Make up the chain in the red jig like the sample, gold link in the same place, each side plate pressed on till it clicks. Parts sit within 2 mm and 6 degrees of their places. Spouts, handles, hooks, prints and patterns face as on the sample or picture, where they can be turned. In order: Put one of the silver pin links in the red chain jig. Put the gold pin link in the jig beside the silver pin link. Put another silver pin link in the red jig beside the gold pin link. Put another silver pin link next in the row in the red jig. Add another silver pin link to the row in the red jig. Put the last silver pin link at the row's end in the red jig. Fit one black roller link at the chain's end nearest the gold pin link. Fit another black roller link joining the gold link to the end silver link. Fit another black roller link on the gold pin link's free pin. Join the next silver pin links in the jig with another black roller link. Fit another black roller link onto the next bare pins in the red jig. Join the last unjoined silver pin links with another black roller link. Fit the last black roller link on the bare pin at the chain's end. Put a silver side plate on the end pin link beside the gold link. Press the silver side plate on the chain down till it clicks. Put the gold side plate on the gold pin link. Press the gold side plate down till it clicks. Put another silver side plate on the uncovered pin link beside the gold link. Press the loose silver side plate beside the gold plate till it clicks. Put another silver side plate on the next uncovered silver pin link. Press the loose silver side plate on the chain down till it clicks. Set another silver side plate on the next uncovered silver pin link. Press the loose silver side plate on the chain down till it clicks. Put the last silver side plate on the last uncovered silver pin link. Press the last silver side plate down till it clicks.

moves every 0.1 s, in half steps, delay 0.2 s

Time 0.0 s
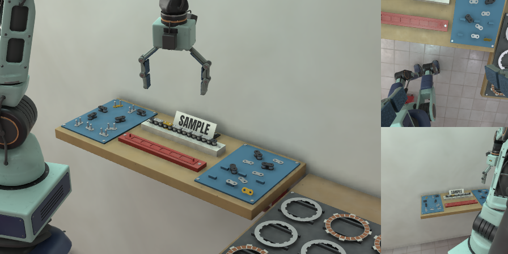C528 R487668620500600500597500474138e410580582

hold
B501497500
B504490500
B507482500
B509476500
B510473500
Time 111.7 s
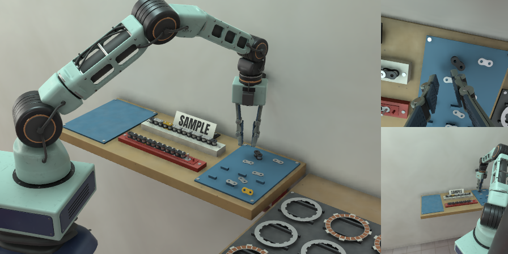C528 R540724659499600499599501488026e478618608

R522510503502452499500
R511516501502472499500
R504516499500488500500
R500510500
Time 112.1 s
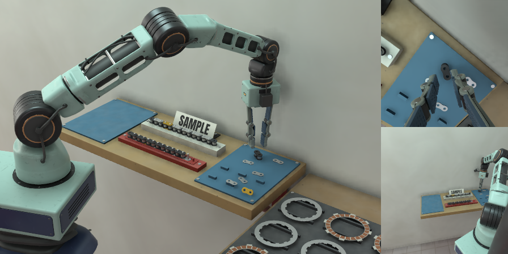C528 R546725659499600500595501531026e483625606

hold
hold
R500500500
R500502500
R501508502
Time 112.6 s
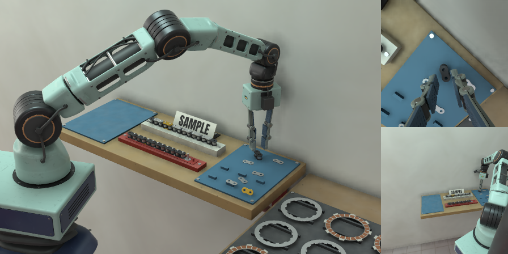C528 R547727659499600500594501534026e484627607

R501516502
R501524502
R501528502
R500524500
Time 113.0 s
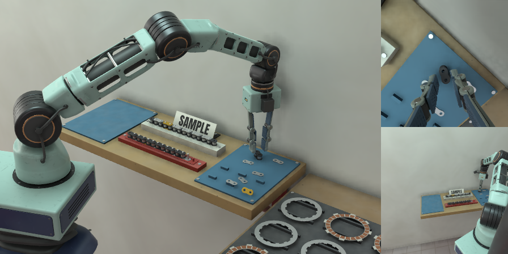C528 R547730659499600500594501533026e485628607

R500514500
R500506500
hold
R500500500
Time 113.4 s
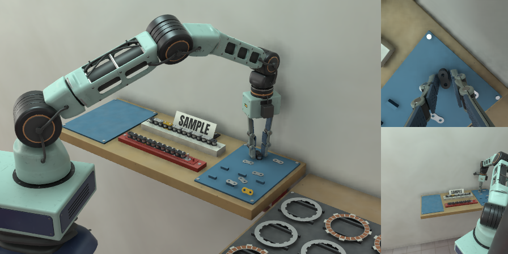C528 R547734659499600500594501533026e485630608

R500500500502500499487
hold
hold
R500498500
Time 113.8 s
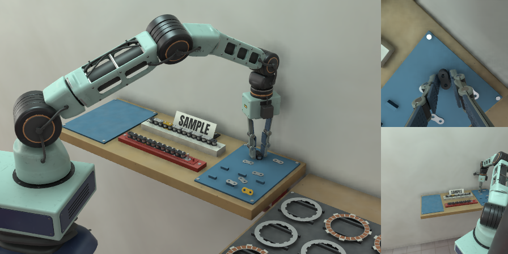C528 R547734659500600500594500533017e485630607

hold
R500500500500500500494
R500500500
hold
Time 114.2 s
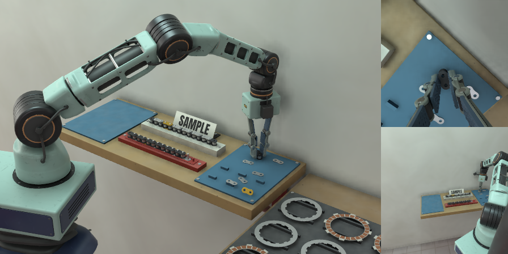C528 R547734659500600500594500533017e485629607

hold
R500490500
R496480498
R479462496500494500500
R458452492500488500500
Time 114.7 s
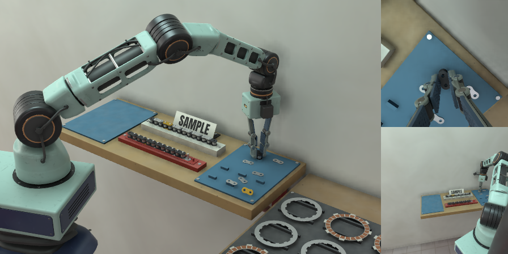C528 R547733659500600500594500533017e485629607

R430458489500480500500
R404472485498470501500e459428464
R388486481498460501500
R383494481500454503500
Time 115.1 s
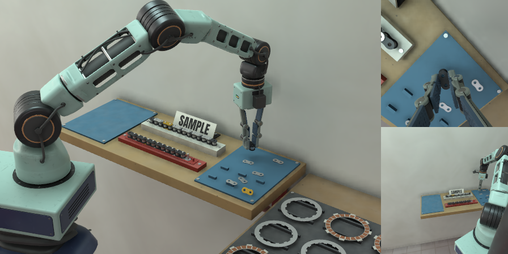C528 R538725658500600501591499541017e479618603

R381500479500456503500
R388500481500462503500
R404502485500470503500
R430506486500480503500
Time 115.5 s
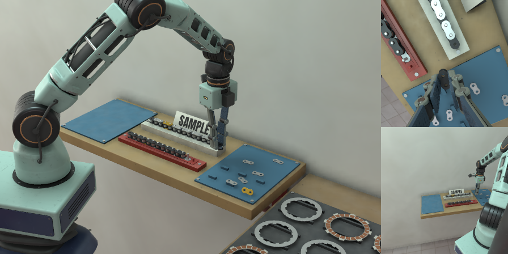C528 R513723653501600500574499568017e469603596

R458512492500488503500
R483514498498494501500
R496510501
hold
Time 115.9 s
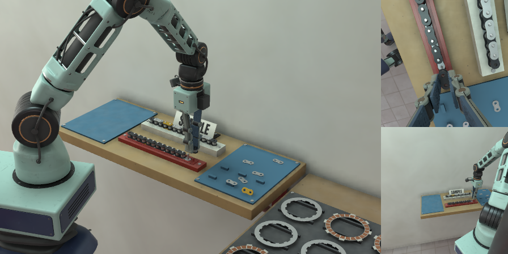C528 R497725650500600500561500579017e462597594

R500500500
hold
hold
R500504500
R500510500
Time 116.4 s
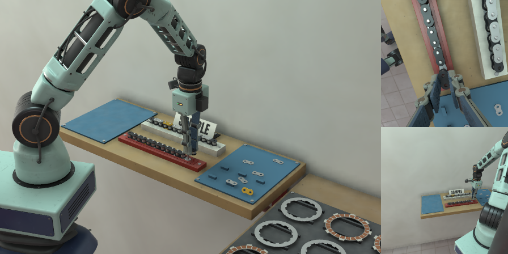C528 R497726650500600500560500580017e462598594

R500512500
R500512500
R502510499
R500512500
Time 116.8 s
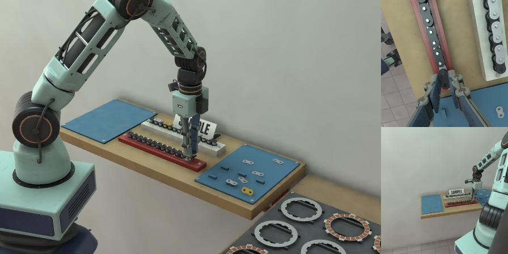C528 R497728650500600500560500580017e463598595

R500512500
R500512500
R500510500
R500506500
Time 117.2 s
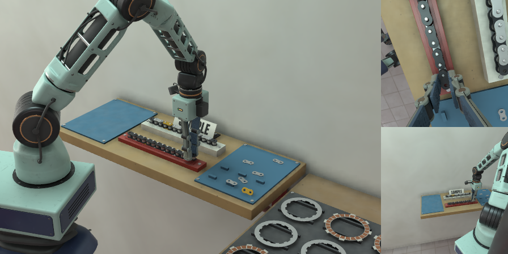C528 R497730650500600500560500580017e465600595

R500504500
hold
hold
hold
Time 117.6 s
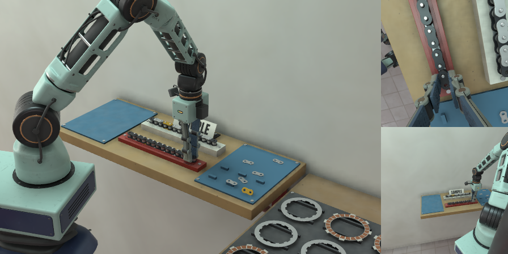C528 R497732650500600500560500580017e465600596

R500500500500500500510
R500500500500500500509
hold
hold
hold
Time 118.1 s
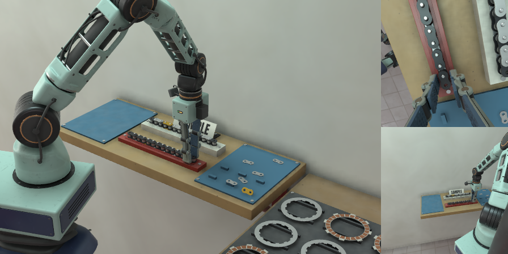C528 R497732650500600500560500580026e465600596

hold
R500490500
R500478500
R506468501
R516466500
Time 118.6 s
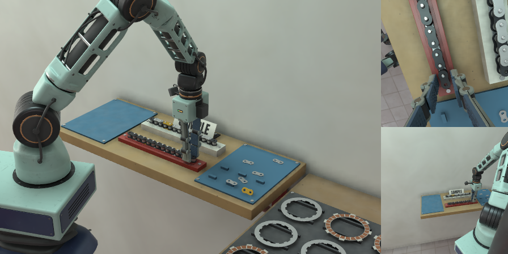C528 R497730650500600500560500580026e465600596

R541476500500498500500
R568488499500494500500
R595498501500492500500
R611500501500490500500e559554494
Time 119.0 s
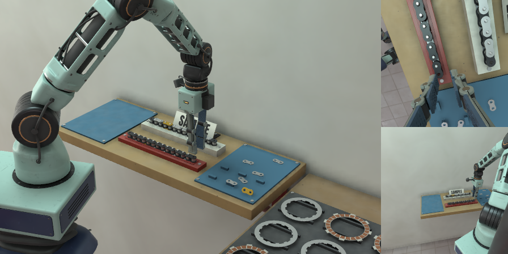C528 R505724650500600500559500581026e466600594

R616502502500490500500
R611502501500492500500
R588506502502494499500
R565510502500496497500
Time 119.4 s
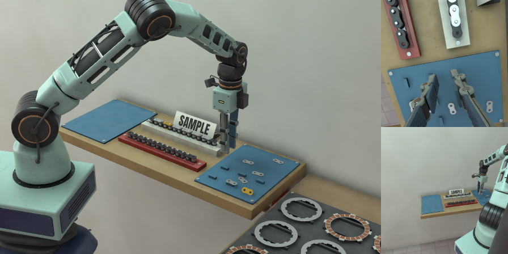C528 R527724651499600500554501584026e476610593

R534514501
R512516503500498497500
R503510500
hold
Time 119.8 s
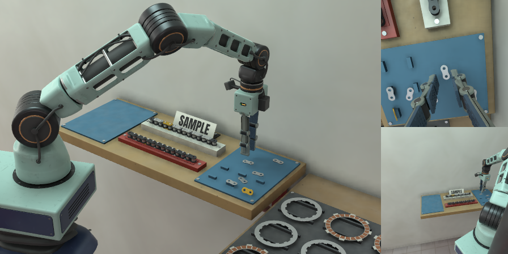C528 R539726651499600500551501586026e483619595

hold
hold
R500510500
R500522500
R498534501500502500500
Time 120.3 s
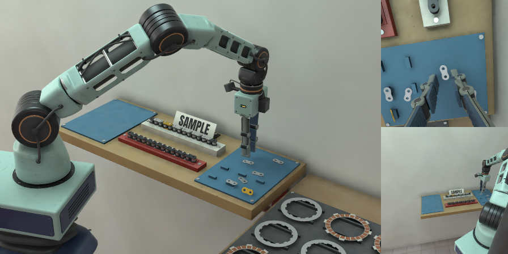C528 R539727651500600500551500586026e483620595

R500536500
R500530500
R500518500
R498508501
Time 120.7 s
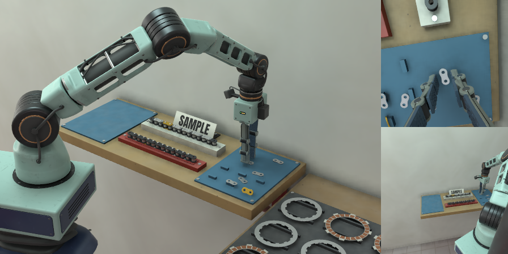C528 R539733652500600500552500586026e484622596

R498508501500500500490
R498508501500500500490
R498508501500500500490
R500508503500500500493
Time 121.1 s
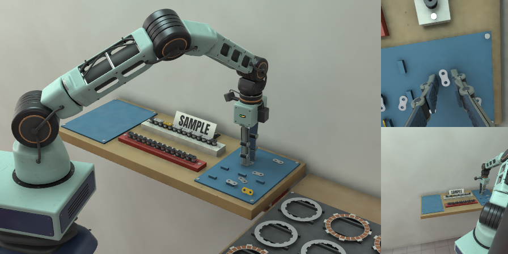C528 R539735651500600500552500586026e485623597

R501508502500500500497
hold
hold
hold
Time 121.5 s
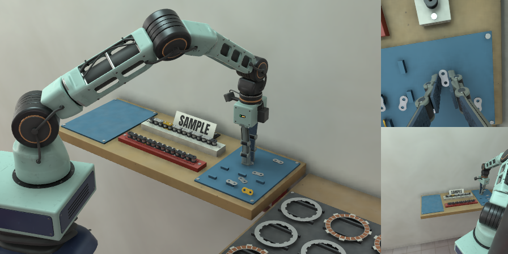C528 R539735651500600500552500586016e485623597

R501498502
R497486502
R485464507
R467448513
R442452523500502500500
R415468532
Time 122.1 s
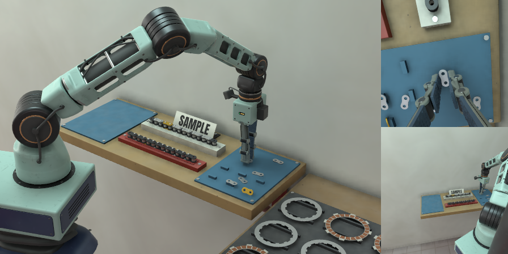C528 R538732652500600500552500586015e483621596

R397484538501502502500e461454508
R388494543501504502500e462460513
R388500543498506501500
R384500544498506501500
